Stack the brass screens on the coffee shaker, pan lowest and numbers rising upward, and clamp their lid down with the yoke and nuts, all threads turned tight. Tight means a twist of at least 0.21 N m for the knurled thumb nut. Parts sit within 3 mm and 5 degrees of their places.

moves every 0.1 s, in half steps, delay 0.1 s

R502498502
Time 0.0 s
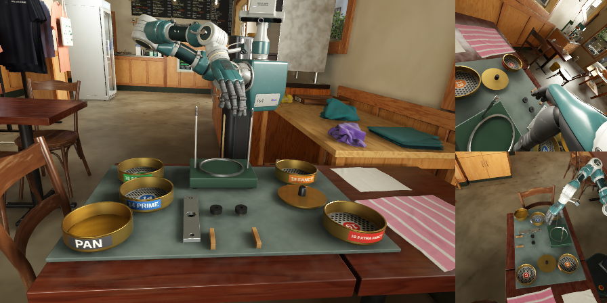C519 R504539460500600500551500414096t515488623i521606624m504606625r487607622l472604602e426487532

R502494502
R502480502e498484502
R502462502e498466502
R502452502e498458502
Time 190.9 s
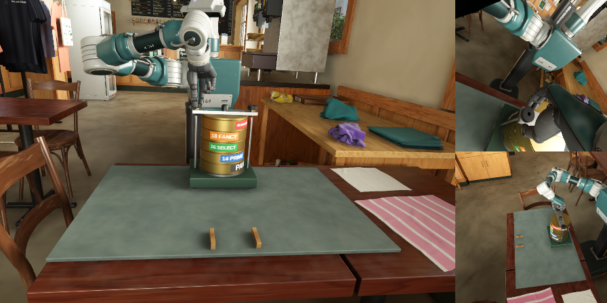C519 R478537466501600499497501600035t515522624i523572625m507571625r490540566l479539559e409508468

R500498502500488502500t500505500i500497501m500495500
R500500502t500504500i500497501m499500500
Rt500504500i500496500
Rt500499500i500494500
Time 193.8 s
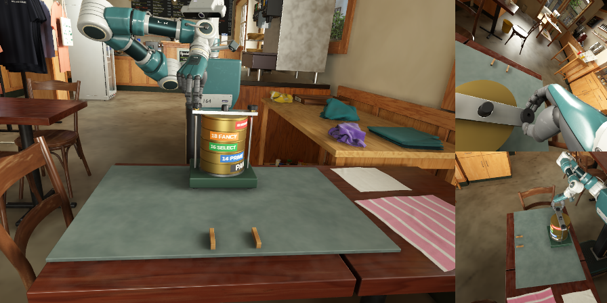C519 R478537466501600501486501401029t513523624i524567625m506567625r490542556l478542551e398484484

R502500504502392500500t500498500i500503500m500503500
R504500504502394500500t500498499e429570536
R504500502500398498500t500498500i500502500m500502500r500499502l500499501
R502498502500398498500t501499500m500502500r500497503l501497503
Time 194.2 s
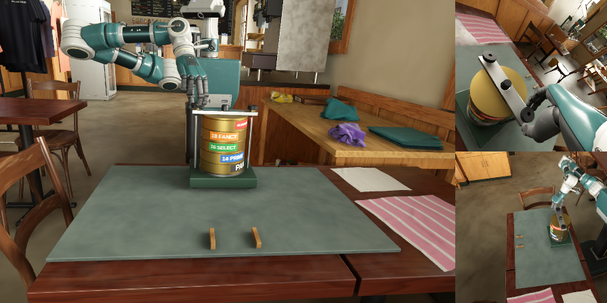C519 R477538466499600501558502419034t514522624i524571625m506571625r490542556l478542551e381499491

R502498502502398498500i500501500r500499506l501498506
R502498502502396498500r500499504l500499504
R502498500502394498500i500501500r500500503l500500502
R502498502502394498500r500500502l500500502
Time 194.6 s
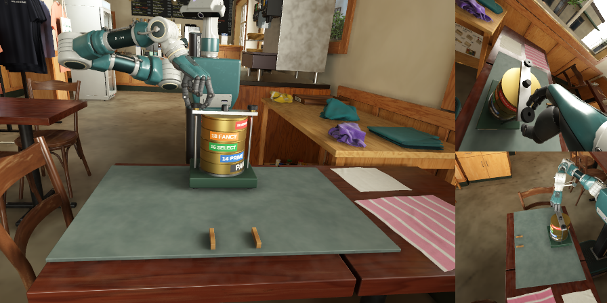C519 R477538466498600500598502480037t514521624i524572625m506572625r490540561l479540556e378507491

R504498502502394498500r500500502
R502498504500394498500r500500502
R502500504500394498500r500500502l500500502
R502500504502394500500r500500502e575498446
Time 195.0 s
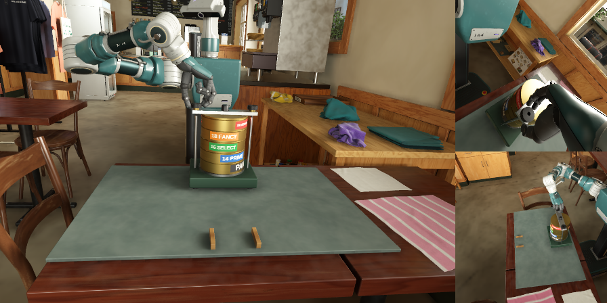C519 R477537466500600499578501563037t515521624i524573625m506572625r490540564l478540558e392510478

R502498502502396502500r500500502e579486452
R502498502500396502500
R502498502500404502500t500503500i500498500m500497500l501499501e571494466
R502500502500438502500t500505500i500496500m500496500
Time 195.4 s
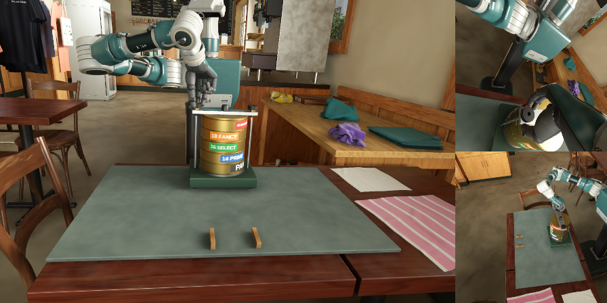C519 R478537466501600499521501598037t515521624i524573625m506572625r490540566l478540559e404508470

R500498504500472502500m500496500
Rt500504500i500496500m500496500
Rt500504500i500496500m500496500
Rt501499500m500496500
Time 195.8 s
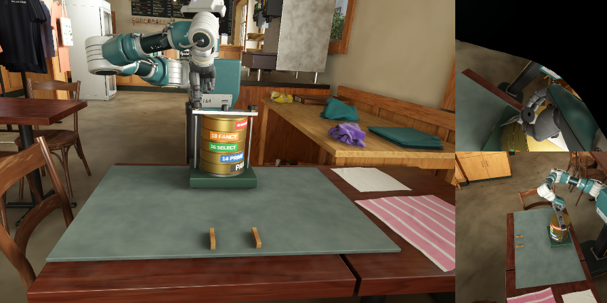C519 R477537466501600500491500600029t514525624i524569625m506568625r490540566l479539560e411508468

Rt501504499i500499500m500499499
R502500502498510500500t501512497i499496499m500496498r500501498l500500498
R502500500498546500500t502520494i499492498m500492497r500500497
R500500502500580500500t502522493i498490497m500490496l501500497e439500528
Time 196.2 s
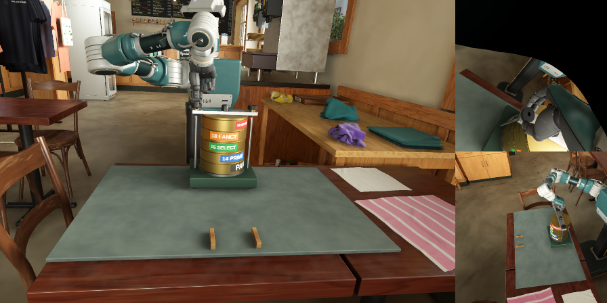C519 R478538466500600499498501600026t514527624i524568625m506567625r490540565l479539559e410508468

R500500502500596500500i498489497m499488496r500500497l501501497
R500498504500598500500t506520494i498489497r500500497
R502498504498600500500t508520494r500500497l500500497e423502552
R502500502498600500500r500500497l500500498
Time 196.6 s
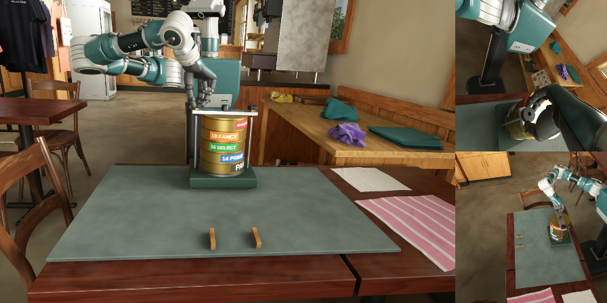C519 R477538466499600500570501572023t510528623i525567625m506566625r490540561l479540555e392508478

R502500502498600500500
R502500502500600498500t509521493r500501497l500501498e441498556
R502500502500600498500
R502500502498590500500
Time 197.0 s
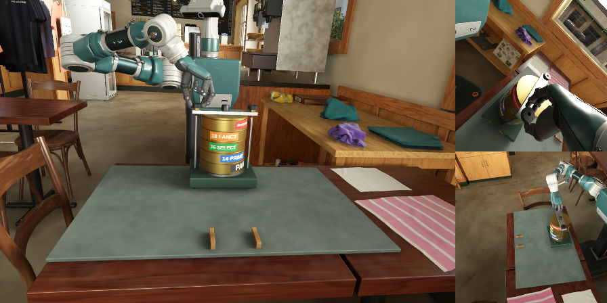C519 R477538466499600500599501515023t511528623i525566625m506566625r491540558l479540553e383508486

R502500502498556500500t510521493i497490497r499501499l500501499
hold
hold
R502498500500506500500t511522493r500501499l500501499
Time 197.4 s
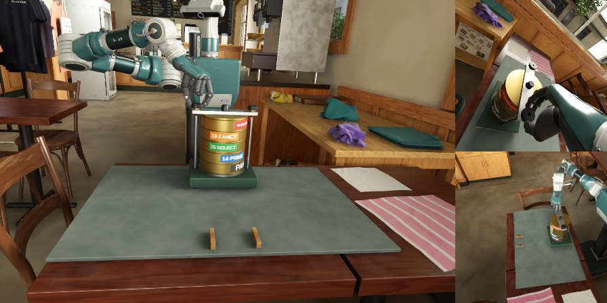C519 R477538466500600500598500482023t511528623i525566625m506566625r490541557l478541552e378507491

R502500500500532500500
R502500500500560502500
R502500502500574502500e498478510
R502500500500572500500
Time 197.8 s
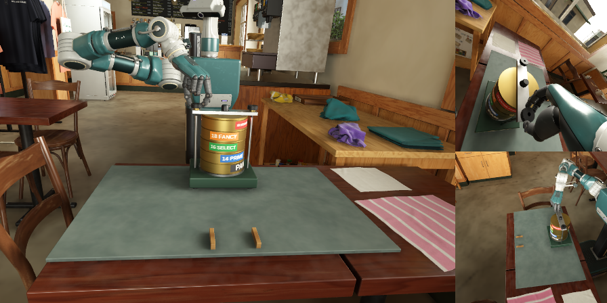C519 R477538466499600500589501455023t513527624i524566625m506565625r490542556l478542551e377506492

R502498500500546500500
hold
hold
R502500502500502502500t510523493m500492497r500501499
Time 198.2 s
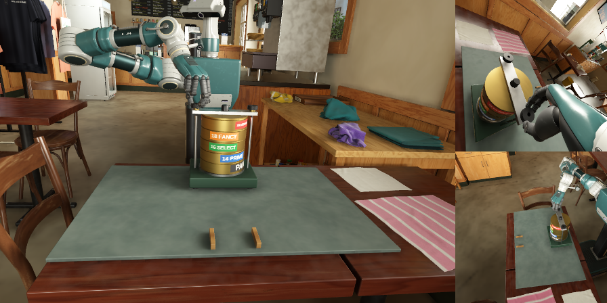C519 R477537466500600501574500433024t513527624i524566625m506565624r490542556l478542551e378503493

hold
hold
R502500504500532502500
R502500504500562502500
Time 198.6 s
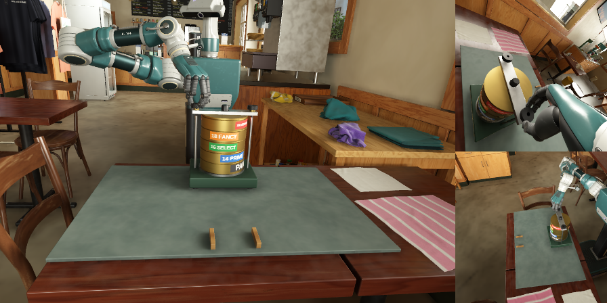C519 R477537466500600501572501431023t514527624i524566625m506564624r490543556l478542551e378502493

R504500504500574502500e536454481
R504500504500572502500
R504498504500546500500t514522493i498488497m500495498
R508498504500518500500
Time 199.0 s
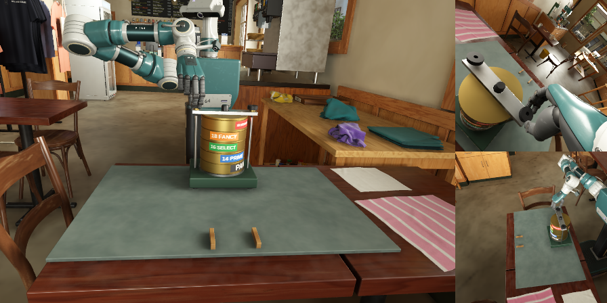C519 R477538466500600501529500404020t509529623i524566625m506561623r490543556l478542551e386493488

hold
Rt517521493
Rt513516495i498491497m500498499
Rt505506499i499497499m500499500
Rt500499500i500501500m500501500
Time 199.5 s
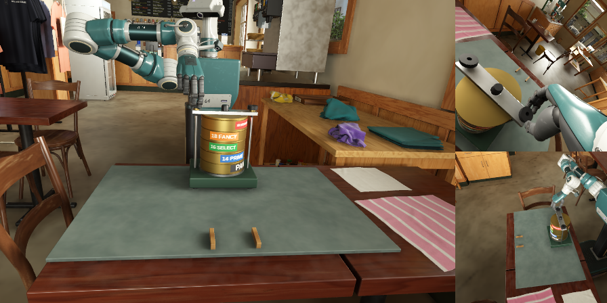C519 R477538466500600501527500404020t509529623i524566625m506561623r490543556l478542551e387493488

Rt501499500i500502500
Rt502499500i500503500m500502500
Rt503499500i500503500m500503500
Rt504495500i500506500m500507500r500499501l500499501
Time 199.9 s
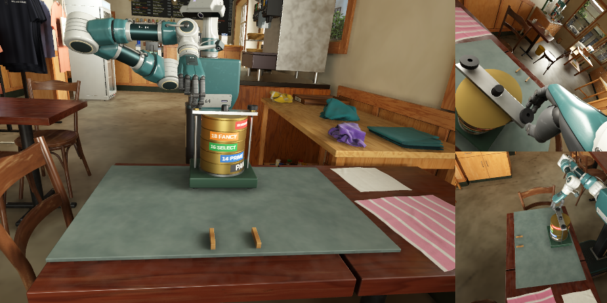C519 R478537466501600500527500404027t506525623i524569625m506564624r490543556l478542551e388492488

Rt507490501i500509501m500514501r500499502l500500503
Rt508489500i500507500r500499505l500499504
Rt505494501i500504500m500507501r500499504l501497504
Rr500499506l501498505
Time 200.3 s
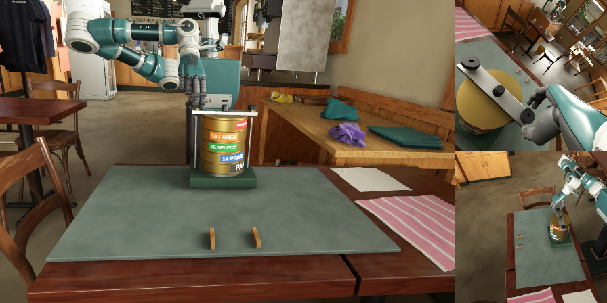C519 R478537466500600501527501404046t514515624i524577625m506577625r490542559l478541554e388492488

Rt500501500r500499505l500500503
Rr500499505l500500503
Rt500501500r500500502
Rr500500502
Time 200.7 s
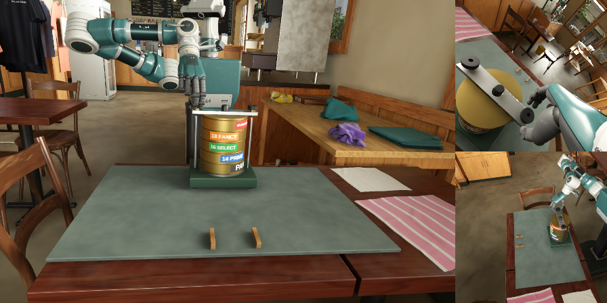C519 R478537466500600501527501404047t515516624i524577625m506577625r490540565l478540558e387493488

Rl501500501
hold
R502498504500494500500
R502500504500458500500
R502500504500420500500
R500500502500404500500e447558531
